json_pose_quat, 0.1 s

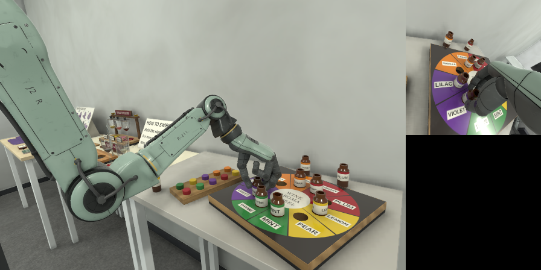R 575 167 69, 0 0 -100, 93 -36 0, 28, tips 20 31 148, 31 77 150, 8 79 150, -13 52 67. Base. Camera 307 -401 384, 19 95 -24, 97 -22 -8
{"arm": {"position": [0.575, 0.167, 0.069], "rotation": [0.000, 0.825, 0.565, 0.000], "gripper": 0.028, "thumb": [0.020, 0.031, 0.148], "index": [0.031, 0.077, 0.150], "middle": [0.008, 0.079, 0.150], "ring": [-0.013, 0.052, 0.067]}, "base": [0.000, 0.000, 0.000]}

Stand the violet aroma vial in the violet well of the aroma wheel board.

{"arm": {"gripper": 0.033, "thumb": [0.020, 0.028, 0.148], "index": [0.031, 0.080, 0.150], "middle": [0.008, 0.082, 0.150]}}
